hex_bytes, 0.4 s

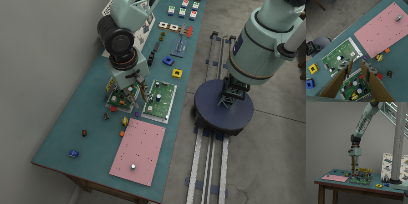R -5 693 462, 22 98 2, -84 20 -51, 34. Base. Camera 772, 6 84 55, 100 -7 0

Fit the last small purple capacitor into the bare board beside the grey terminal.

85E8F384B7C967DB3ECDF800800800
